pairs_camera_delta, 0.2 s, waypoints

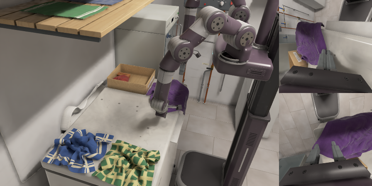R 280 -141 1517, -5 88 48, -33 43 -84, 40. L 142 100 1286, 23 23 94, -25 95 -17, 4. Base. Camera 812, 2 -84 -54

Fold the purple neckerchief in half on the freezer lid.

R: position x=-4 y=+12 z=-14 rotation rx=+0.7 ry=+0.2 rz=-0.3 grip=+10 | L: position x=+0 y=+0 z=+0 grip=+2 | base forward=+0 left=+0 turn_left=+0.0
